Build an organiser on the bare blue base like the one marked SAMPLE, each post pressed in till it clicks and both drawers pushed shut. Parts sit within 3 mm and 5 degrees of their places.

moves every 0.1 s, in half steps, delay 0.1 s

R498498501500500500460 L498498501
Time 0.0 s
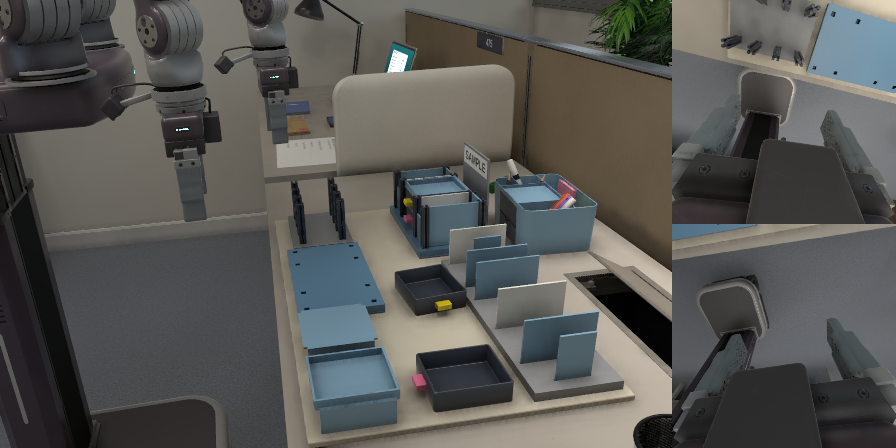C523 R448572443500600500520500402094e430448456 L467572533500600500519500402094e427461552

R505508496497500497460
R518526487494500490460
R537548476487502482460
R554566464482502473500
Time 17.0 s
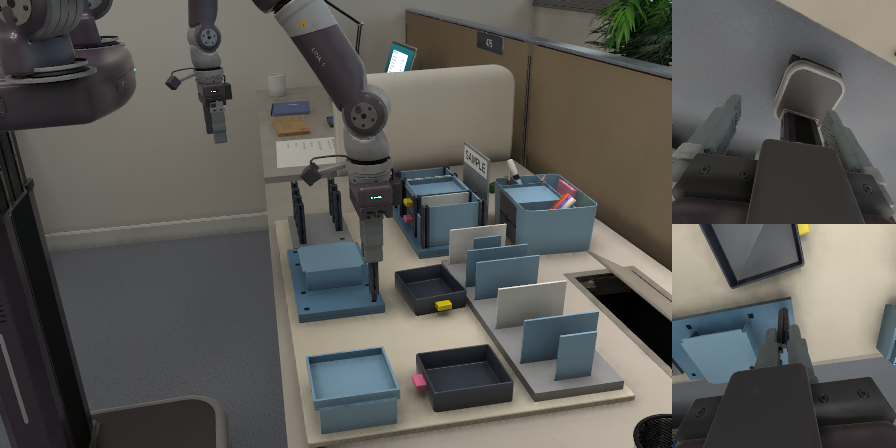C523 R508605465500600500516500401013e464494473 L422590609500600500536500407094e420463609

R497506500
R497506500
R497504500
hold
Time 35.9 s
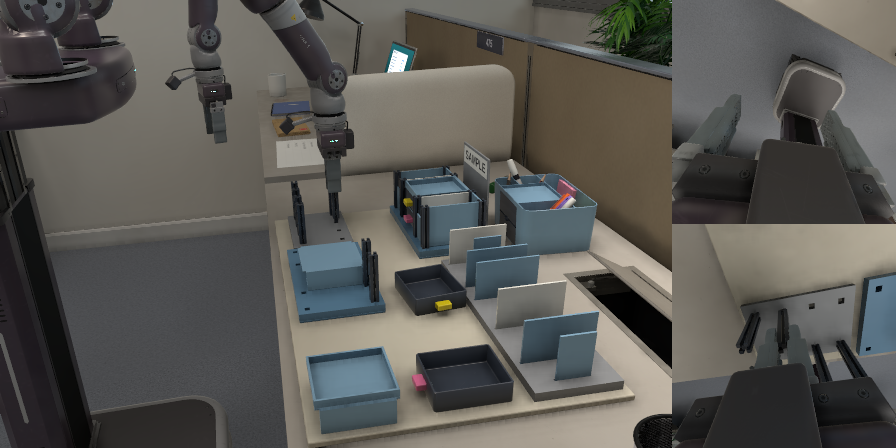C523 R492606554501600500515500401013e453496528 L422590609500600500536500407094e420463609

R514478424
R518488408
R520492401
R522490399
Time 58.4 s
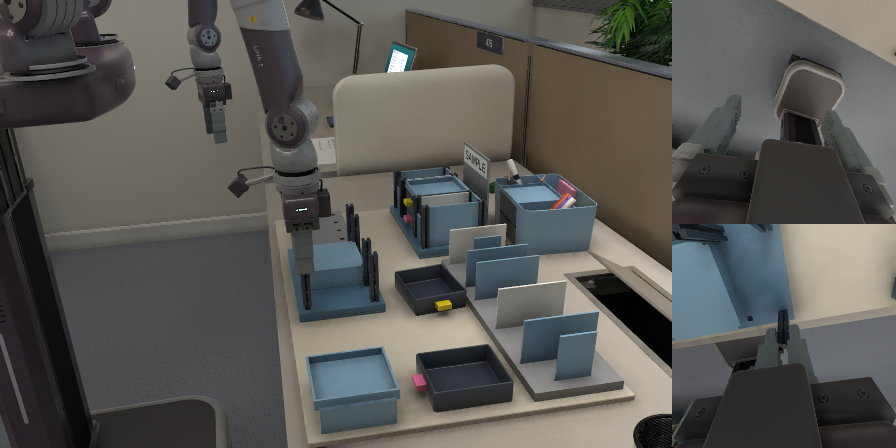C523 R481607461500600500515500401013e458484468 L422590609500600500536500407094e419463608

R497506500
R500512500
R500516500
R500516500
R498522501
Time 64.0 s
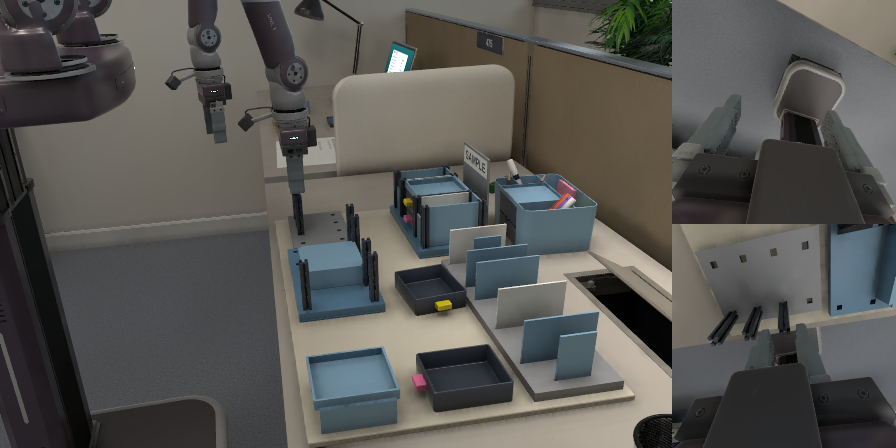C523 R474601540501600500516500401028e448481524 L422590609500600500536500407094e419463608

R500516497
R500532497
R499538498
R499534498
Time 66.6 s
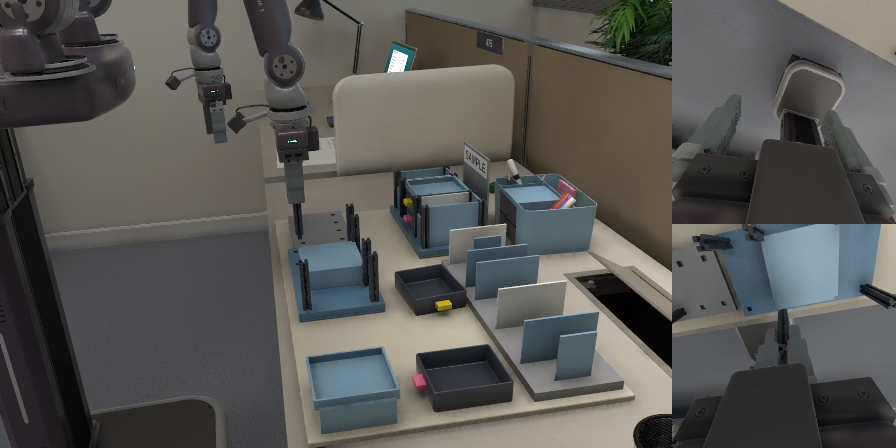C523 R477591496501600501515500401013e453468493 L422590609500600500536500407094e419463609

R505514408
R505538432
R503556458
R500558479
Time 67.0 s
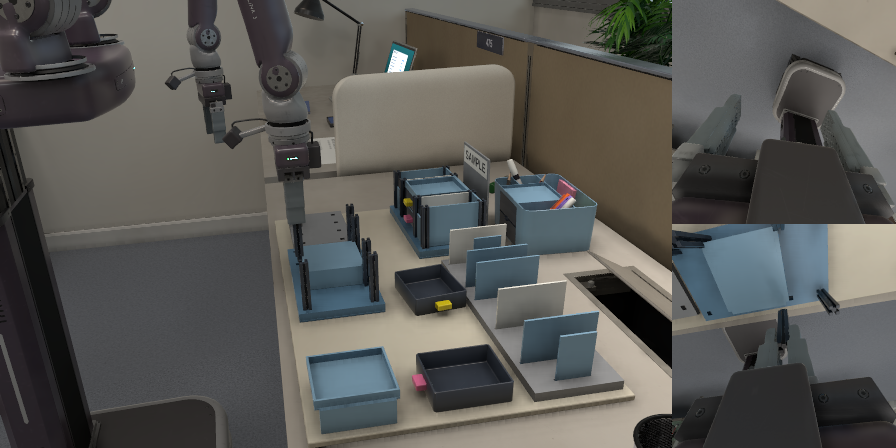C523 R478594477500600500515500401013e455472479 L422590609500600500536500407094e419463608

R498548491
R499526498
hold
R497500500
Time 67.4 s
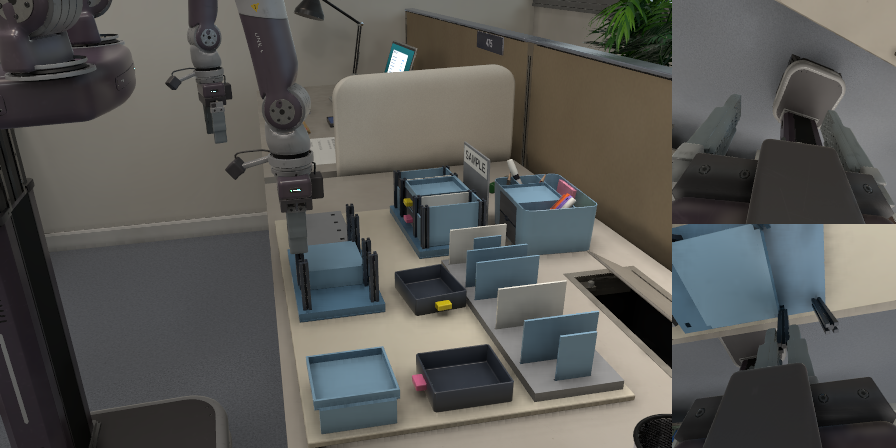C523 R479604474500600500515500401013e458480477 L422590609500600500536500407094e419463608

hold
hold
hold
R500500503
R501502504501500502500
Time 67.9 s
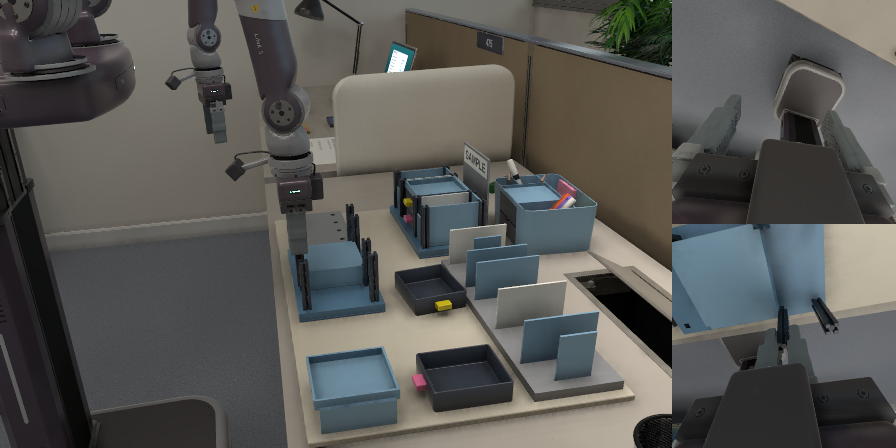C523 R478605474501600500515500401013e458481477 L422590609500600500536500407094e419463608

R503504503
R500504500
R497506500
R497508500
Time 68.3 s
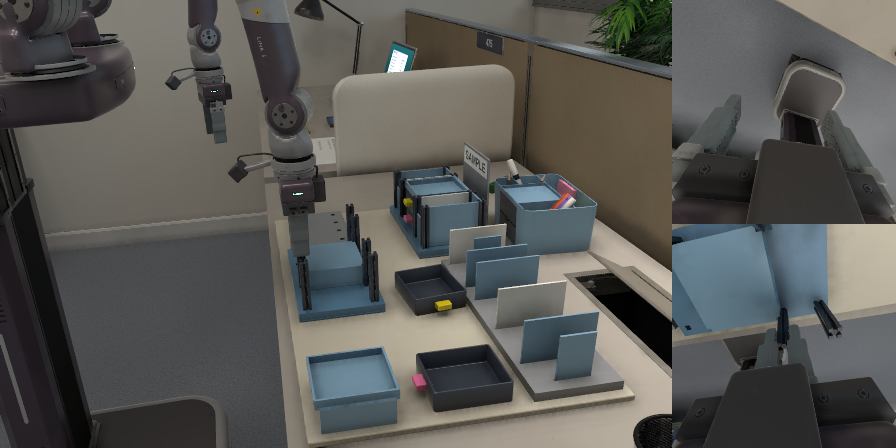C523 R479606475500600500515500401013e458482477 L422590609500600500536500407094e419463608

hold
hold
hold
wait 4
R497506500
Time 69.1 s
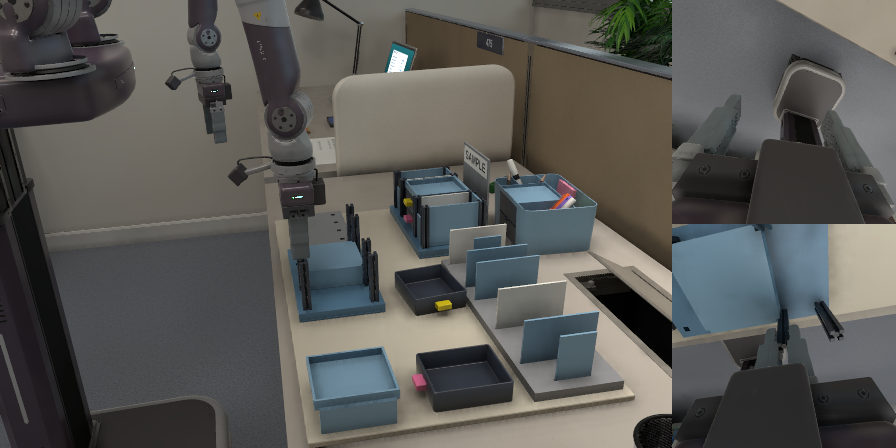C523 R479607475500600500515500401013e458483477 L422590609500600500536500407094e419463608

R497512500
R497516500
R497516500
R497522500
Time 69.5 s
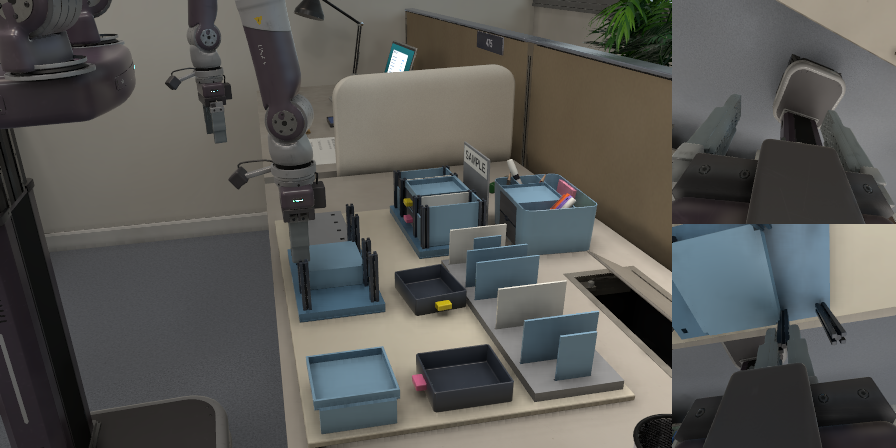C523 R479608475500600500515500401013e459485477 L422590609500600500536500407094e419463608

R497526500
hold
hold
hold
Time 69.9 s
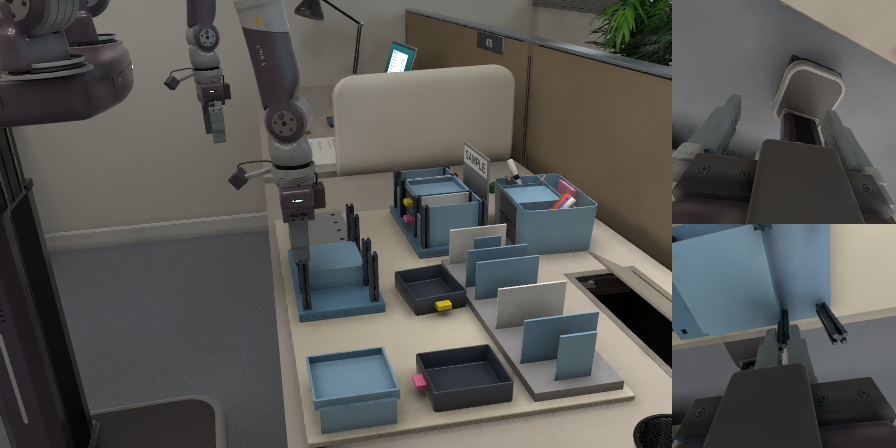C523 R479609475500600500515500401013e459485477 L421590610500600500536500407094e420463608

R497518500
R497510500
R497500500
R497492500
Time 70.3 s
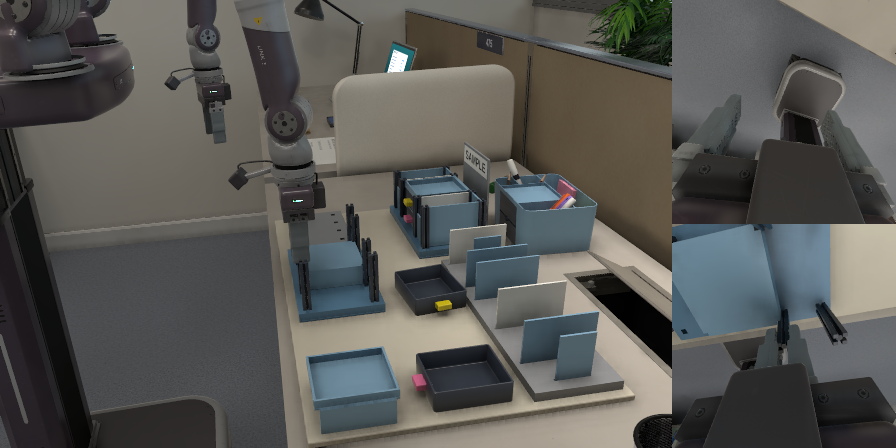C523 R479609475500600500515500401013e459485477 L421590609500600500536500407094e420463608

hold
R496492501
hold
hold
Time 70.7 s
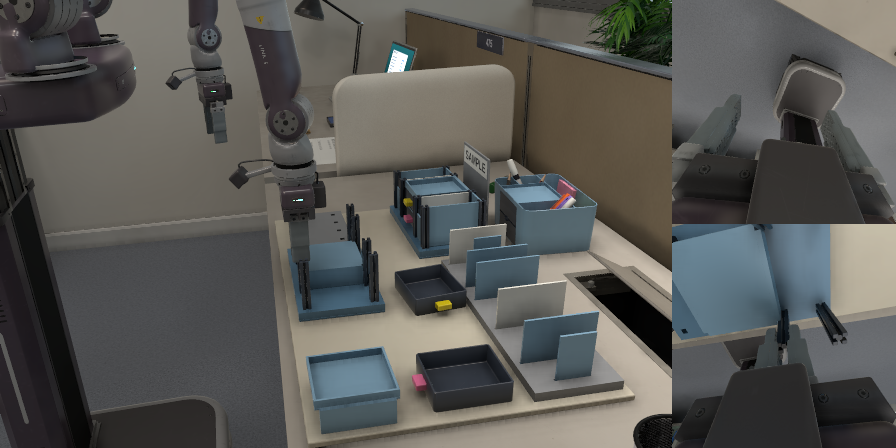C523 R479608475500600500515500401013e459484478 L422590609500600500536500407094e419463608

hold
R500498500
R500502500502498499515
hold
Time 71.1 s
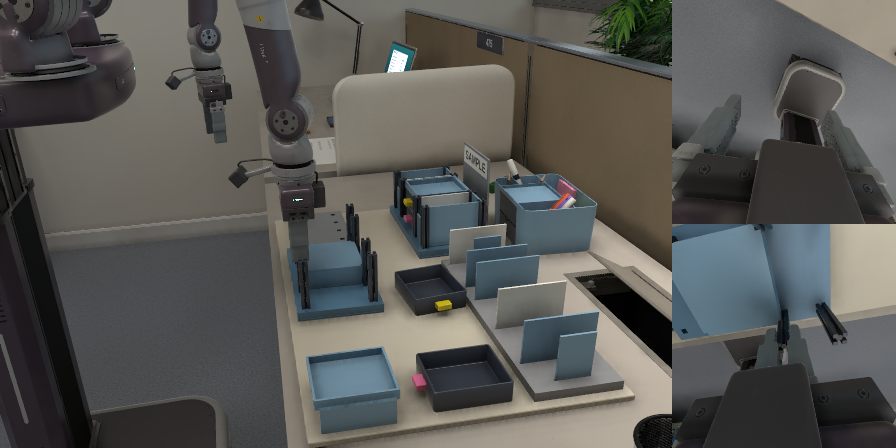C523 R479608475499600500515500401013e459484478 L422590609500600500536500407094e419463608

hold
hold
hold
hold
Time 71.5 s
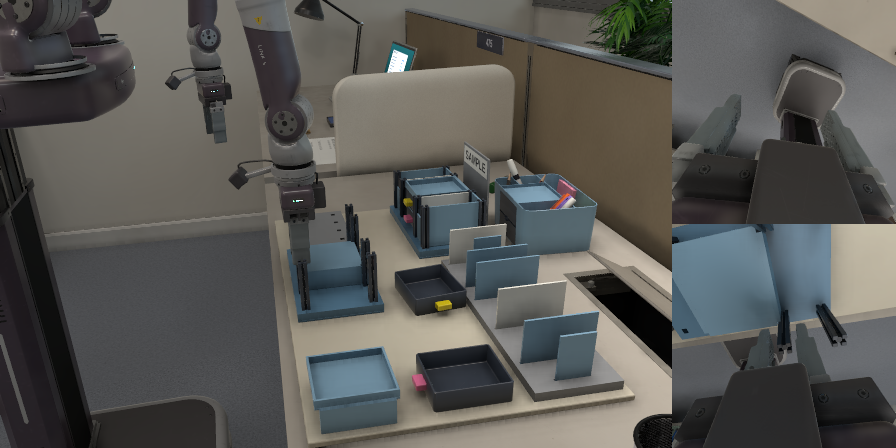C523 R479609475500600500516500401028e459484477 L422590609500600500536500407094e419463608

R497478500
R497456505499500498500
R496444530
R493448559
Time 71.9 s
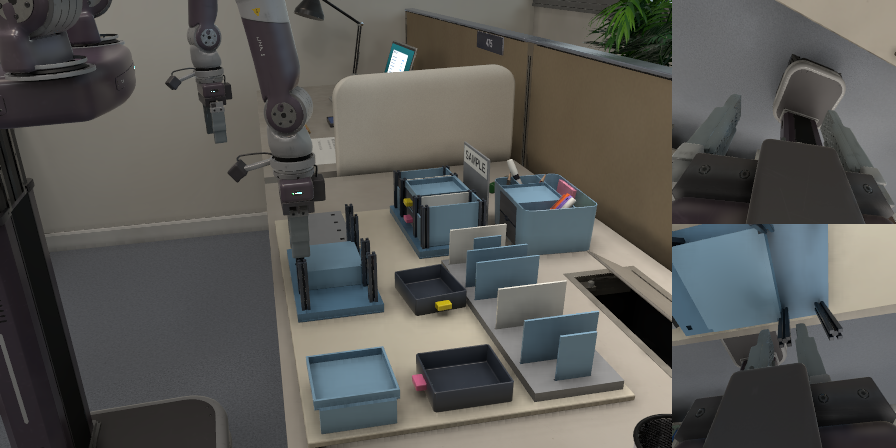C523 R479604475500600500516500401028e458480478 L422590609500600500536500407094e419463608

R491466584
R487488598
R487498604
R488500605
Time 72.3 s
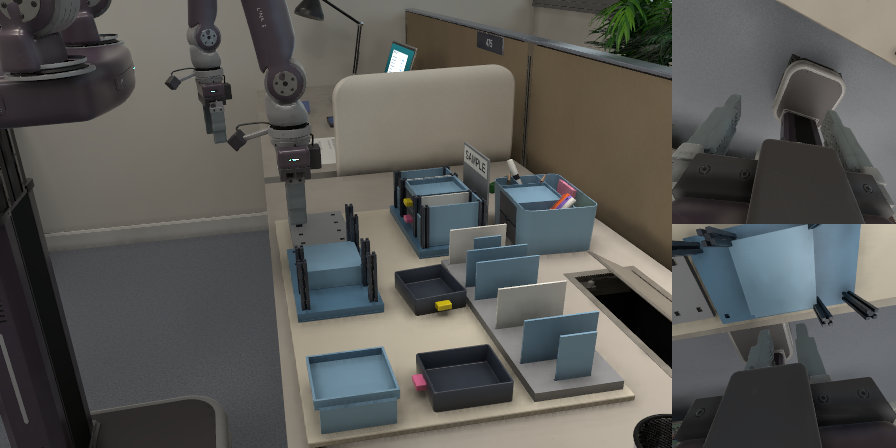C523 R477597492501600499516499401028e455473491 L422590609500600500536500407094e419463608

R488498605
R488498605
R488498608
R488498605
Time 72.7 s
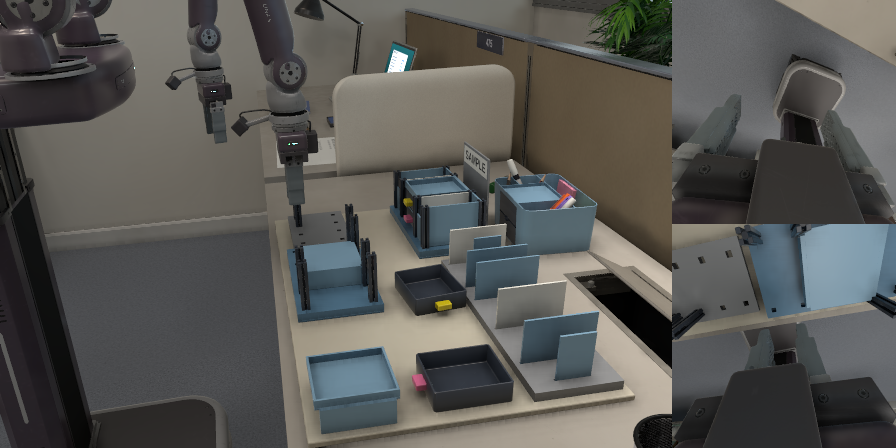C523 R475597515501600499516499401028e452474508 L422590609500600500536500407094e419463608

R488498605
R488500605
R490500601
R489504589
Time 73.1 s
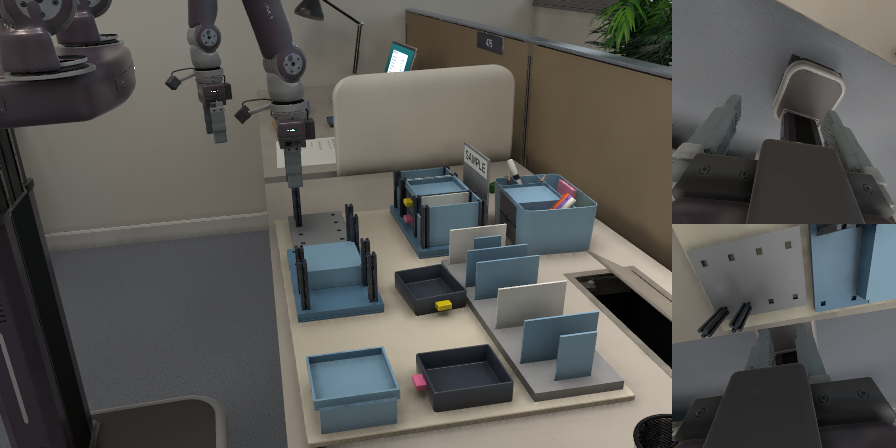C523 R473596538501600499516499401028e447476522 L422590609500600500536500407094e419463608

R493518559
R497532527
R499524508
R498508501
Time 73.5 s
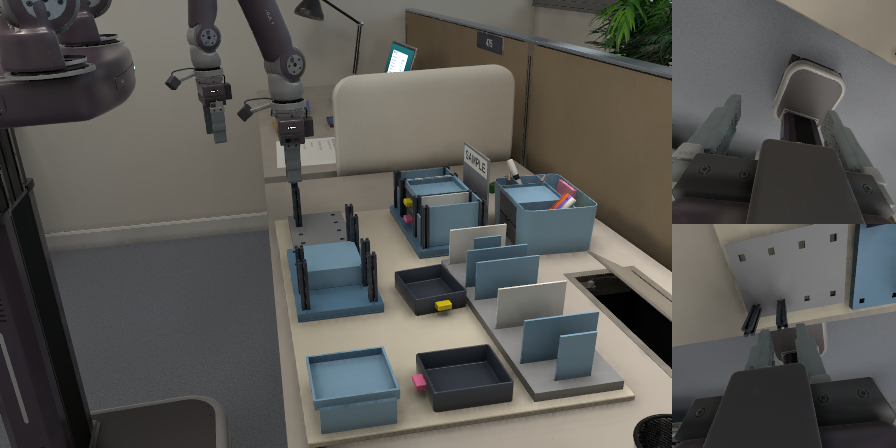C523 R472600551500600499516499401028e445482530 L422590610500600500536500407094e419463608

hold
R497500497502500499500
hold
R499498498
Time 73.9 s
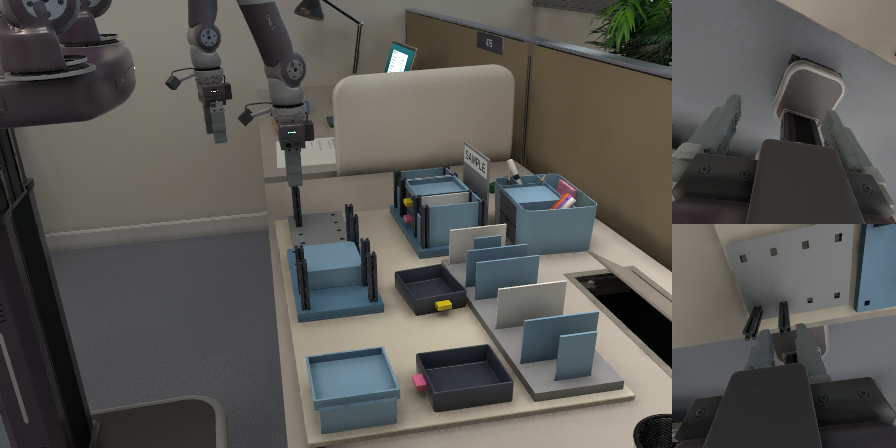C523 R472601551501600500516500401028e445483531 L422590609500600500536500407094e419463608

hold
hold
hold
R499498496
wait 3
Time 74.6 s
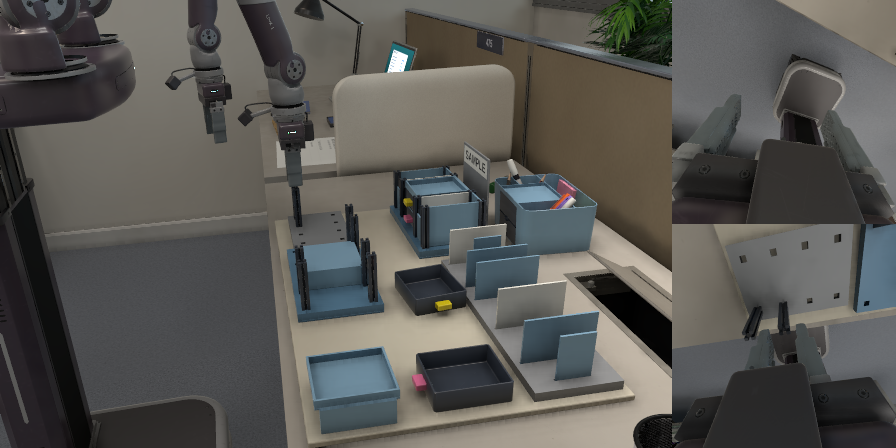C523 R472601551501600500516500401028e445483531 L422590609500600500536500407094e419463608

R499516498
R499532498
R500538497
R500534497
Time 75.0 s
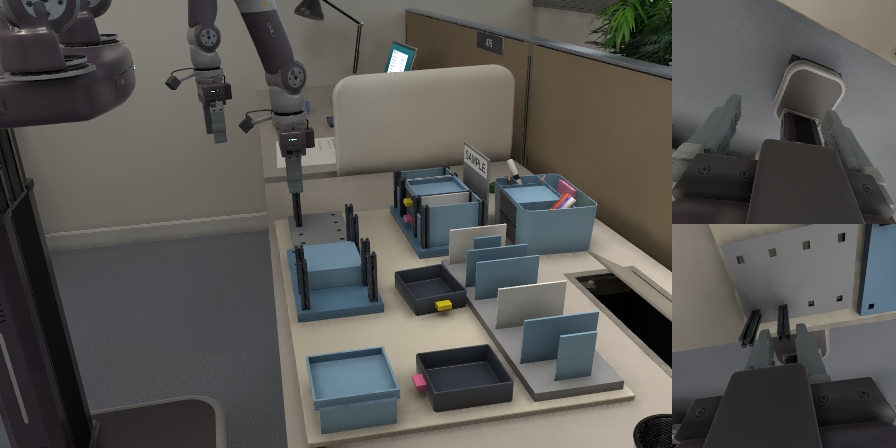C523 R472606551500600500516500401028e446486531 L422590609500600500536500407094e419463608

R499520498
R499506498
hold
R499498498500500500472
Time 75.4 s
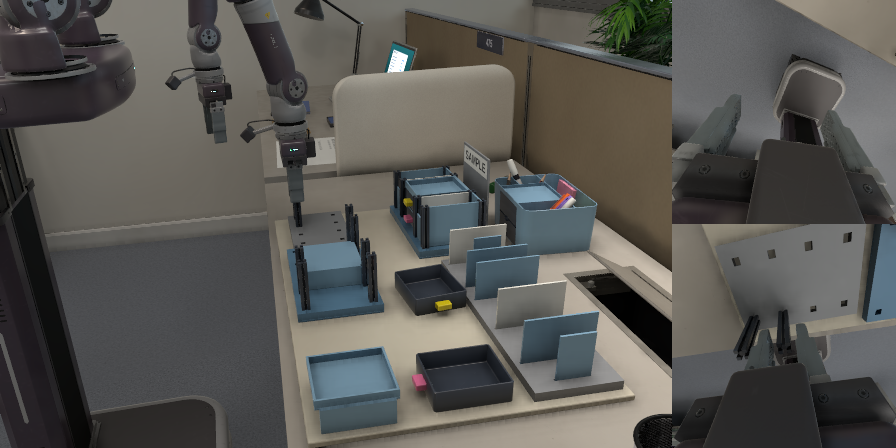C523 R472610551501600500516500401028e447491532 L422590609500600500536500407094e419463608

hold
hold
hold
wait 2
R497480497
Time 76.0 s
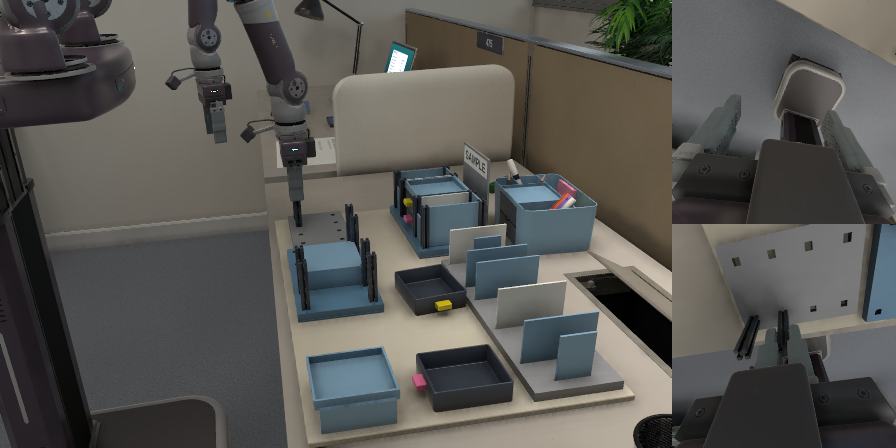C523 R472610551501600500516500401013e447491532 L422590609500600500536500407094e419463608

R499462493
R501460473
R500468448
R501480422
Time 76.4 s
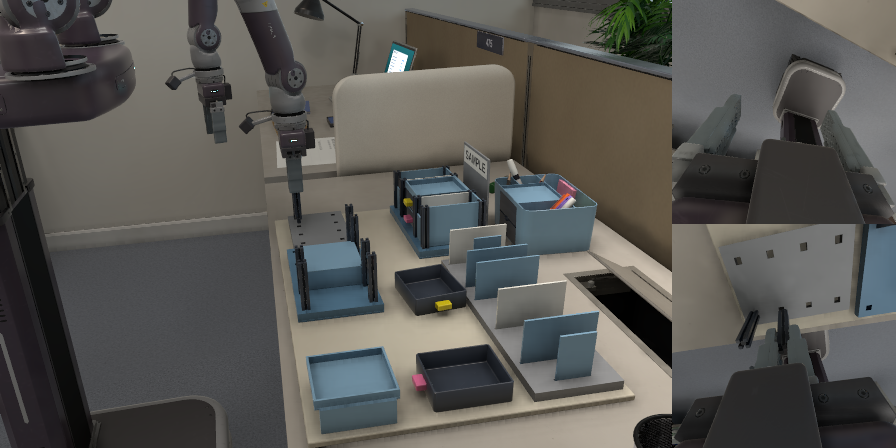C523 R472604549501600501516500401013e446485530 L422590610500600500536500407094e419463608

R503488405
R502492401
R502492398
R500492397
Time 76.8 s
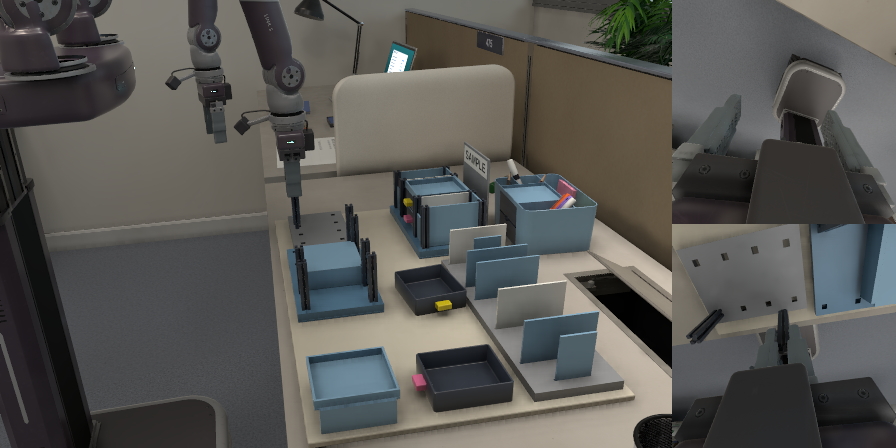C523 R473601531501600501516501401013e450479518 L422590609500600500536500407094e419463608

R500492399
R501496406
R502502419
R501518449
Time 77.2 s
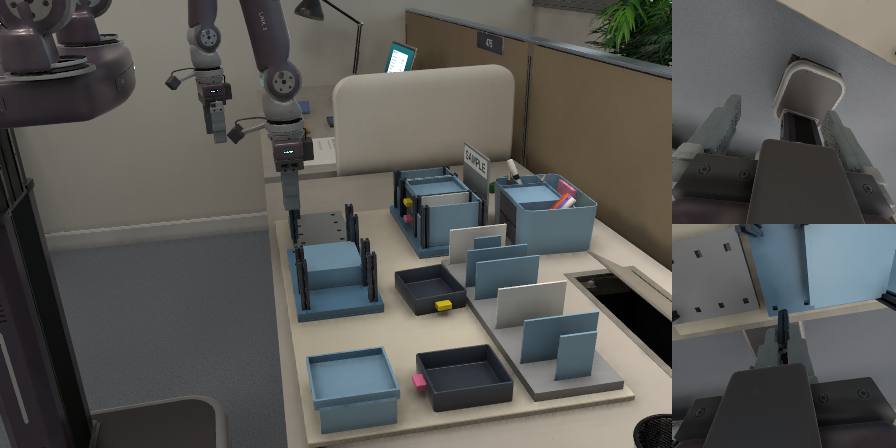C523 R474600510501600501516501401013e453476504 L422590609500600500536500407094e419463609

R500532479
R500524494
hold
hold
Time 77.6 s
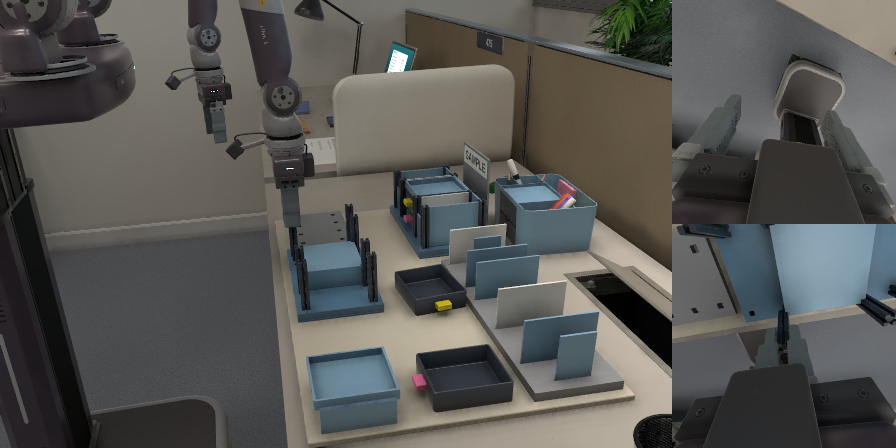C523 R474605503500600500516500401013e456480499 L422590609500600500536500407094e419463608

hold
R500500497
R505502496
R505504496
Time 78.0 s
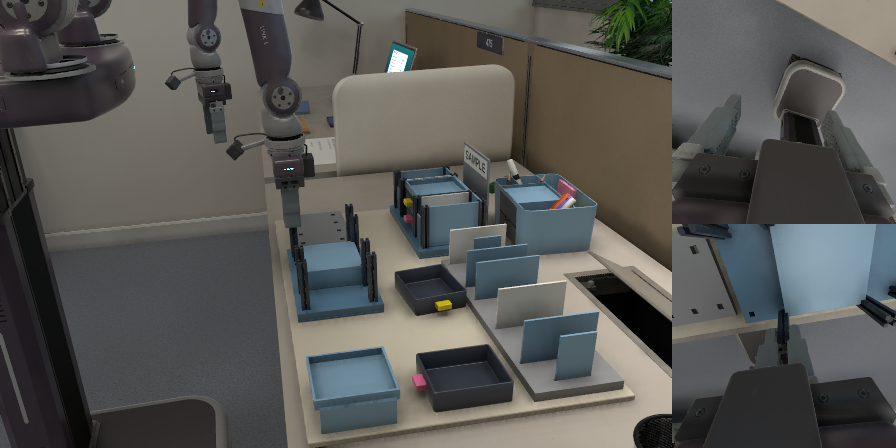C523 R474605503501600500516500401013e456480499 L422590609500600500536500407094e419463608

R502506499
R499508498
R499506498
R500504500
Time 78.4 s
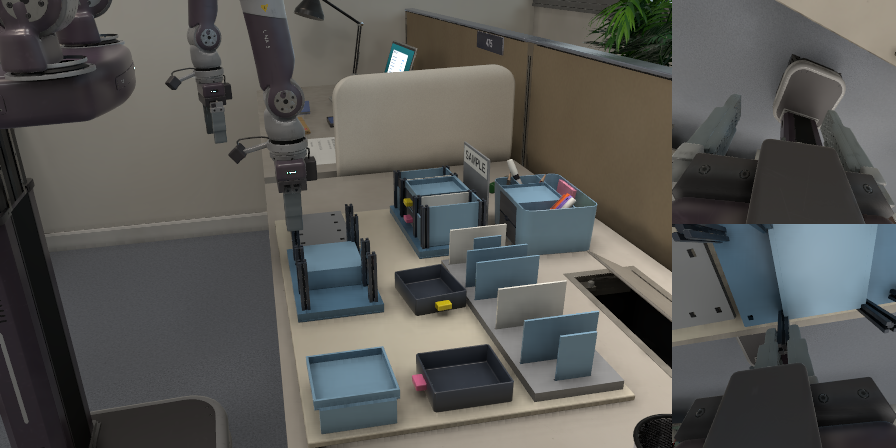C523 R475606502500600500516500401013e456482499 L422590609500600500536500407094e419463608

hold
hold
hold
R499506498
R499512498
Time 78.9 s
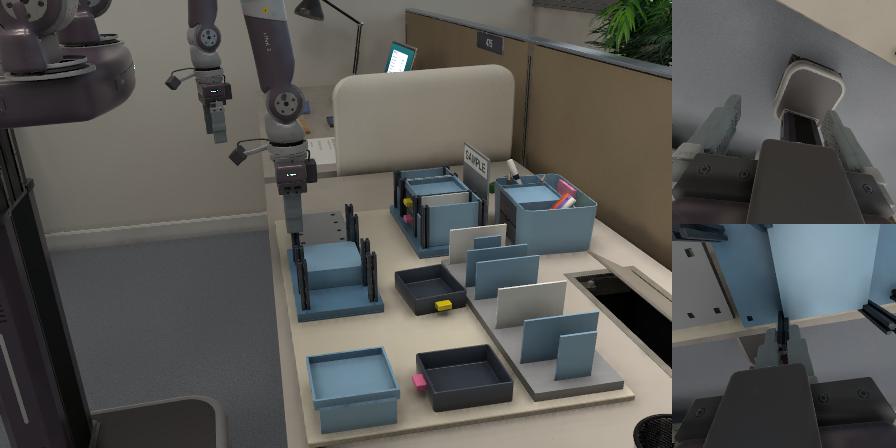C523 R475607502500600500516500401013e457482499 L422590609500600500536500407094e419463608

R499516498
R499516498
R499522498
R499528498
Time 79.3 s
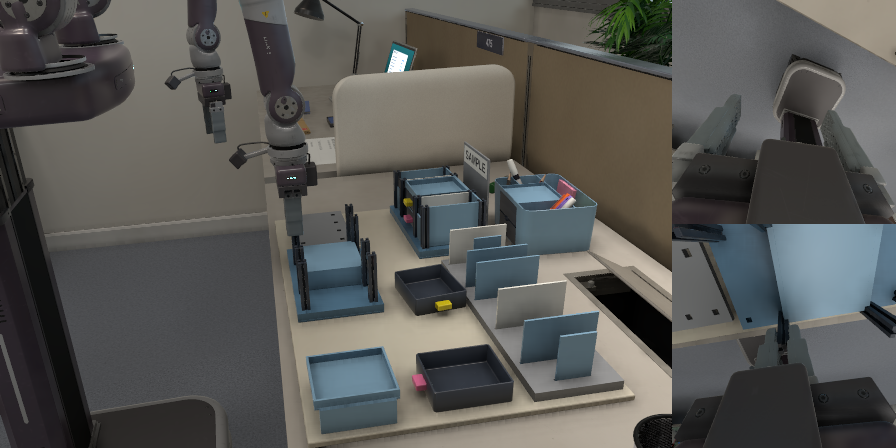C523 R475609502500600500516500401013e457484499 L421590609500600500536500407094e420463608

hold
hold
hold
R499518498
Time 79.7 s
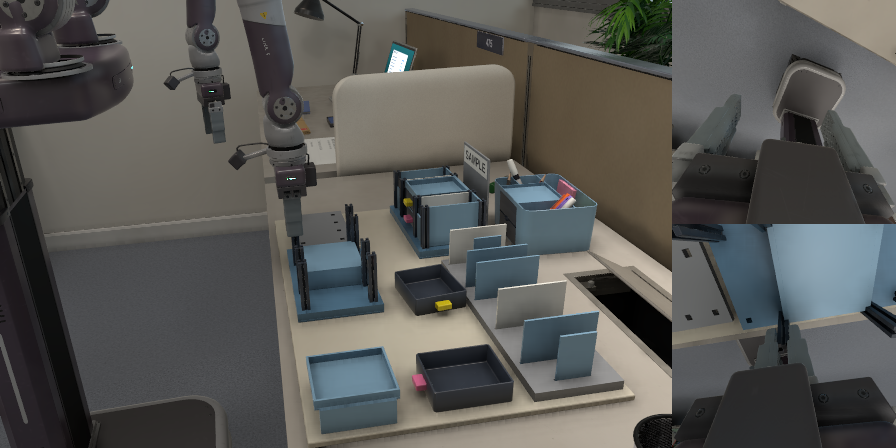C523 R475609502501600500516500401013e457485499 L421590609500600500536500407094e420463608

R499510498
R499500498
R499492498
hold
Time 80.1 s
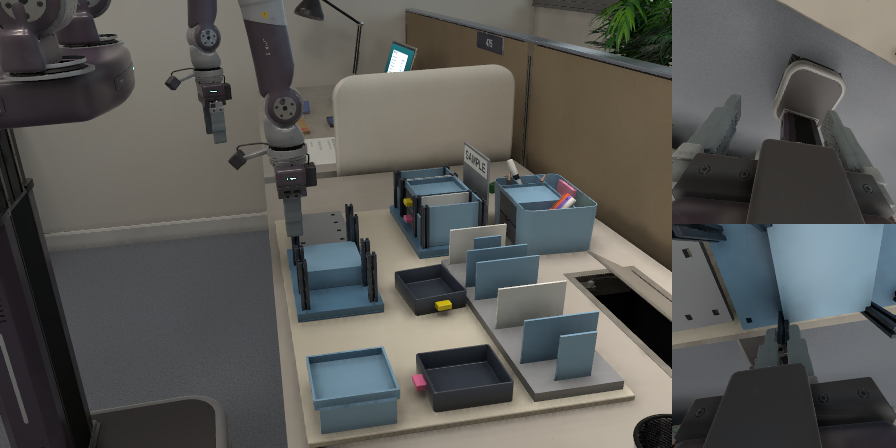C523 R475609502501600500516500401013e457484499 L422590609500600500536500407094e419463608

hold
hold
R497494500
hold
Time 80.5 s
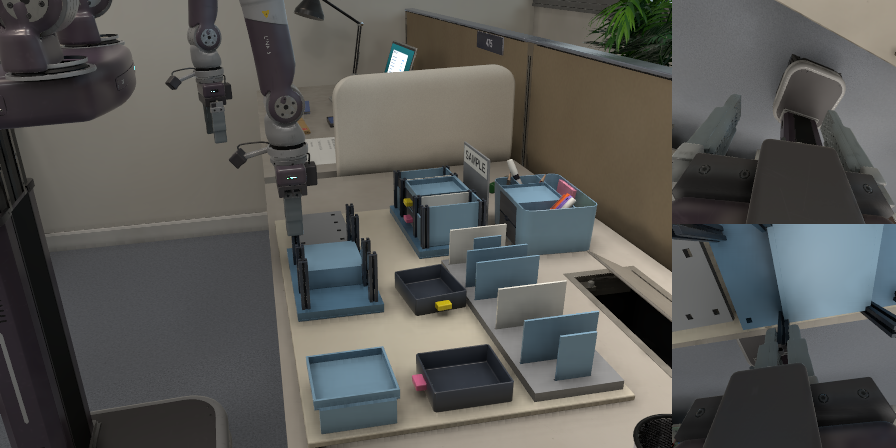C523 R475608502500600500516500401013e457484499 L422590609500600500536500407094e419463608

R497498500
R499502498499502498515
hold
R499500498500500500500
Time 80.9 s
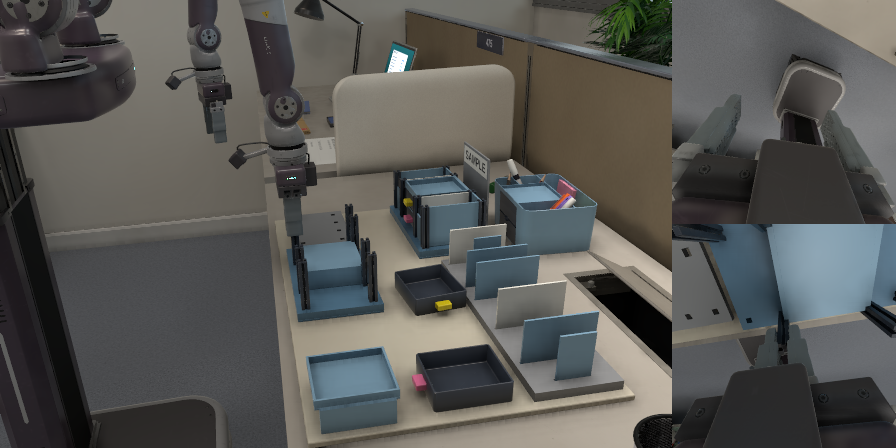C523 R475609502501600500515500401024e457484499 L422590609500600500536500407094e419463608

hold
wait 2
R497498500
hold
R496498501
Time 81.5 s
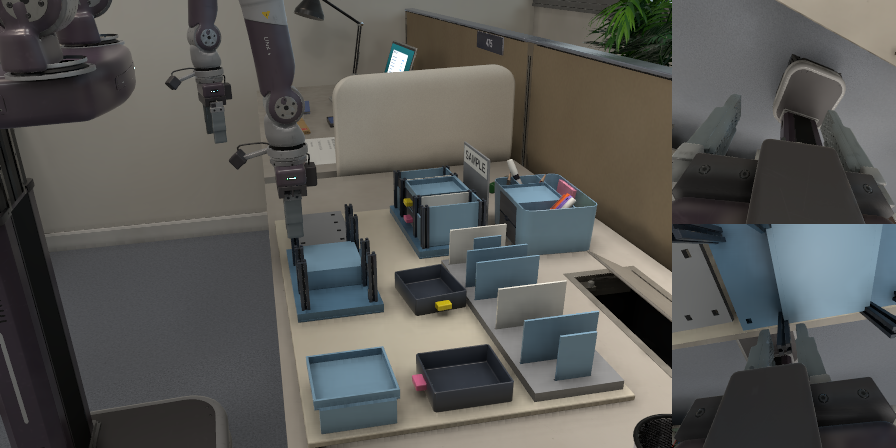C523 R475609502501600500515500401028e457484499 L422590609500600500536500407094e419463608

hold
hold
hold
R499480498
R498460504
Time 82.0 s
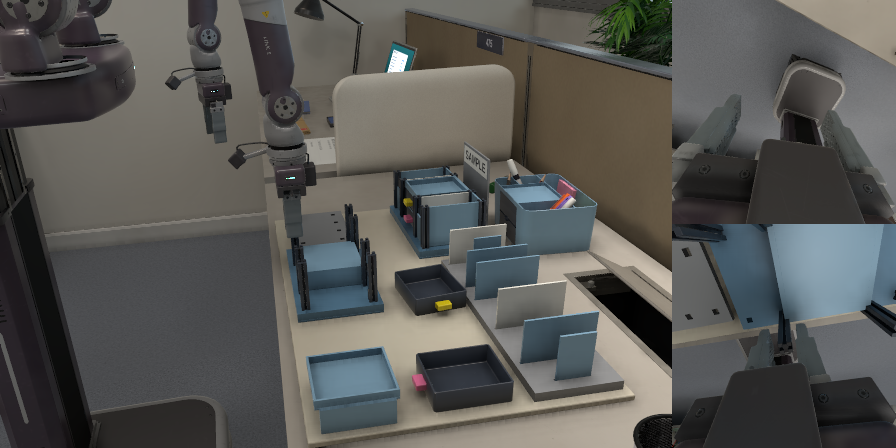C523 R474609503501600500515500401028e457484499 L422590609500600500536500407094e419463608

R497446524
R495446549
R493464575
R492486592
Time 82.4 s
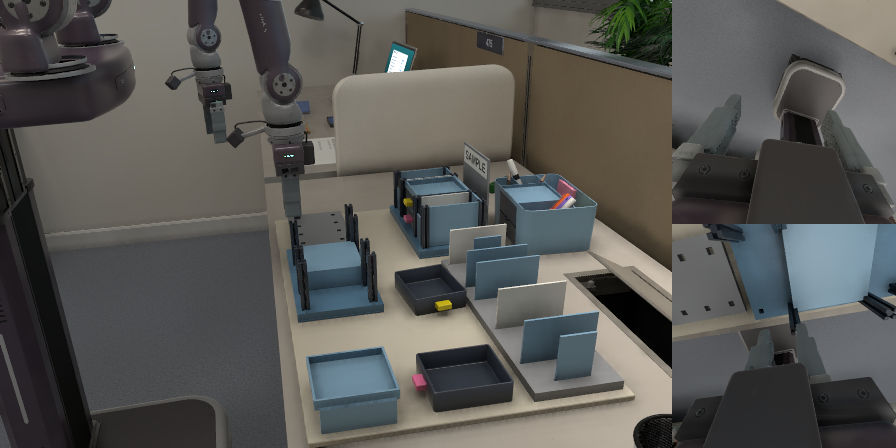C523 R474599508501600500515500401028e453475503 L422590609500600500536500407094e419463608

R491496600
R491498600
R490498599
R491498600
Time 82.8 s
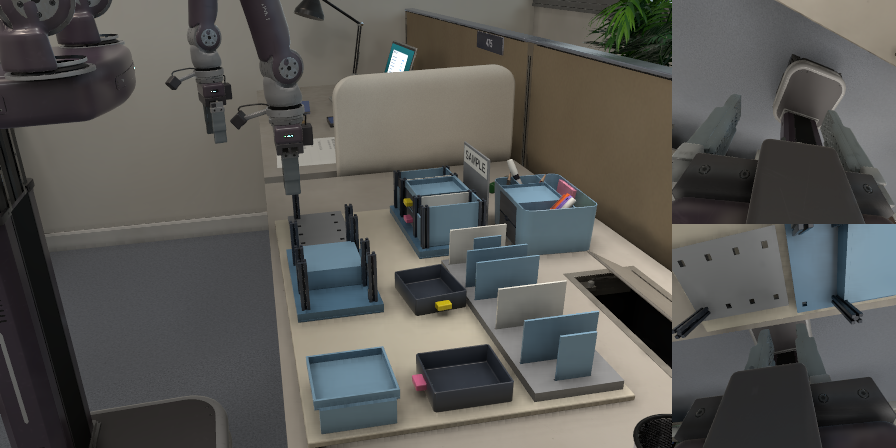C523 R473597528501600499515499401028e449475517 L422590609500600500536500407094e419463608

R490498601
R491498600
R492500592
R493506580
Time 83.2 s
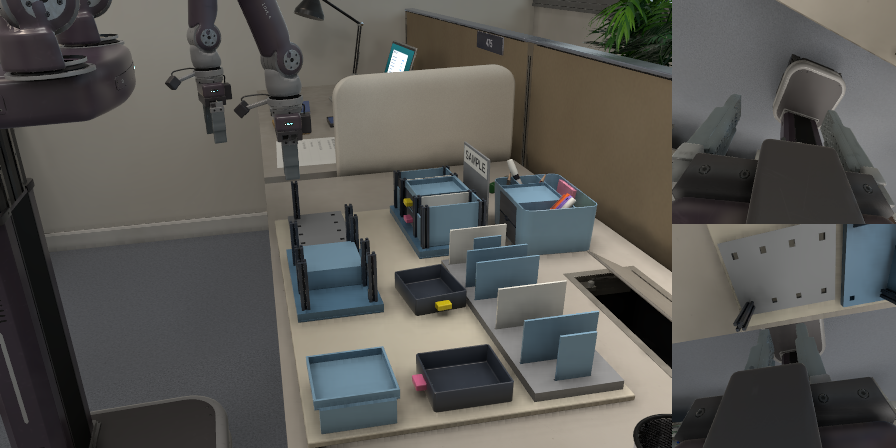C523 R471596550501600499515499401028e444478530 L422590609500600500536500407094e419463608

R495520552
R497530524
R500522506
hold
